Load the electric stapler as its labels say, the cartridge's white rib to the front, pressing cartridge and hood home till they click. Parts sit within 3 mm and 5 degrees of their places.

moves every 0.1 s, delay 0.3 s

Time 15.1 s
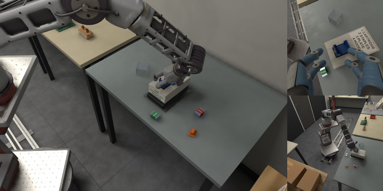C548 R521670424473585546594512533062t519462646i518540646m482535646r482465646e463562390

R488500484490547510500
R488501485490546509500
R488504486490546510500
R488506486490546510500
R490509488490545509500
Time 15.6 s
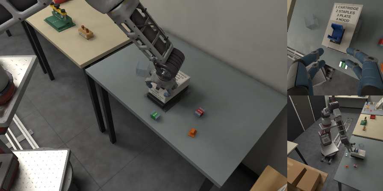C548 R515670415496590543583527450058t519463647i518537646m482536646r482464646e456544386

R491510489490544509500
R493512492491541509500
R495514494492538508500
R496516496492537507500
R498517497492537507500
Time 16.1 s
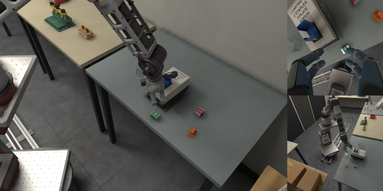C548 R510674407508597523516522404058t519463647i518537646m482536646r482464646e451536388

R499518499493535507500
R500518499494531507500
R500517500494526506500
R500519500496518504500
R500520500498510502500
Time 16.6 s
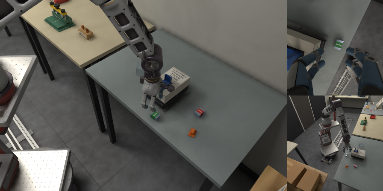C548 R508683405504600506453507412058t519463647i518537646m482536646r482464646e453541394

R500513500499504500500
hold
hold
hold
R499505500500501500500t500502500i500498500m500498500r500502500
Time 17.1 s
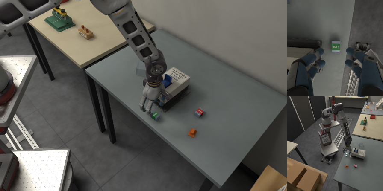C548 R508691405500600500434500425058t519463647i518537646m482536646r482464646e457549397

R499511500500502500500t500506500i500495500m500495500r500505500
R499514500500502500500t500509500i500491500m500491500r500509500
R499513501500502500500t500505500i500495500m500495500r500505500
R499513501500502500500t500505500i500495500m500495500r500505500
R499513500500502500500t500501500i500499500m500499500r500501500
R499513499t500510498i500486497m500486497r500514497
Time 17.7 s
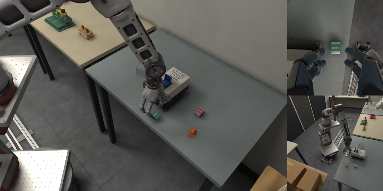C548 R508694405500600500433500426048t519468647i518533646m482532646r482468646e458551397

R500512500t500501500i500499500m500499500r500501500
R500507500t500503499i500496499m500496499r500504499
R500503500t500497501i500503501m500504501r500496501
Rm500502501r500498501
hold
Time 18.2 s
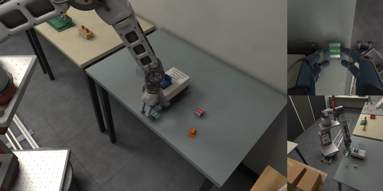C548 R507701405500600500431500428030t519477646i518523645m482522645r482478645e460557398

Rt500501501i500500501m500500501r500500501
Rt500505500i500496500m500495500r500505500
Rt500508500i500492500m500492500r500508500
Rt500510500i500489500m500489500r500511500
Rt500503500i500490500m500490500r500510500
Rt500510496i500487495m500488495r500512495
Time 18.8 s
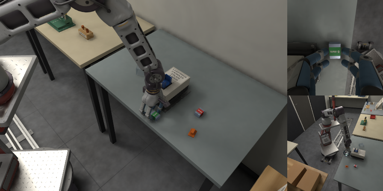C548 R508702405500600500431500428031t519477647i518524647m482524647r482476647e461557398

Rt500520490i500472486m500477487r500523487
Rt500529485i500463478m500470480r500530480
Rm500477485r500523485
Rt500530485i500461477m500477486r500523486
Rm500477487r500523487
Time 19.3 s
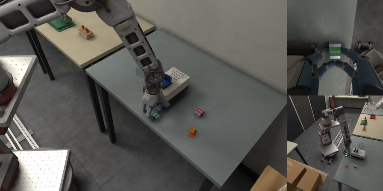C548 R507702405500600500431500428022t519481647i518519646m482506641r482494641e461557398

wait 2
R500487500500499500500
R500474500500496500500
R500464500500489500500
R500463500499482500500
R500460500499475500500
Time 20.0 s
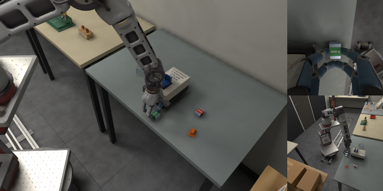C548 R508699405500600500432500427021t519482646i518519646m482505641r482495641e460556398

R500459501500471501500
R501460501500469501500
R502462503499468501500
R504464507499467501500
R506467513500467501500
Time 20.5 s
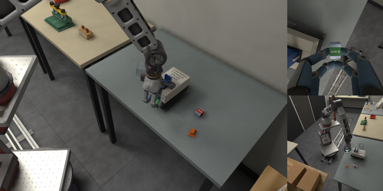C548 R508679405500600500465500406021t519482646i518519646m482505641r482495641e453541397

R509473519500468501500
R512480526500468501500
R516489532500468500500
R517496536500469500500
R517502536500472500500
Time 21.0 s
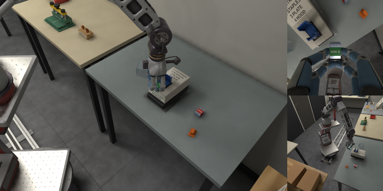C548 R511662412499600499523499403021t519482646i518519646m482505641r482495641e447532399

R515506532500476500500
R511513522500484500500
R506517513500492500500
R502513505500497500500
R501504501
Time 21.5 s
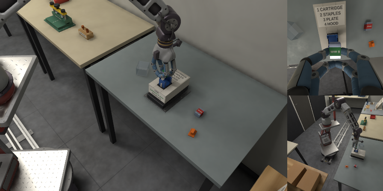C548 R519662429499600498567499426021t519482646i518519646m482505641r482495641e449538408

hold
hold
R500500500
R499501499501500499500
R499503499
R499504499500501499500t500528486
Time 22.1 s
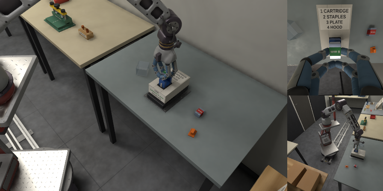C548 R520667431499600498570499429021t519482646i518519646m482505641r482495641e451543410

R500505500
R500505500
R500505500
R500505500
R500505500
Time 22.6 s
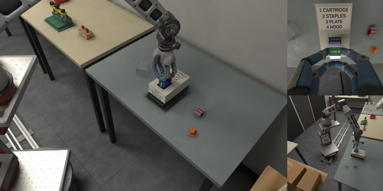C548 R519669430500600498569499428021t519482646i518519646m482505641r482495641e451543410

R500507500
R500499501
R501497501
hold
hold
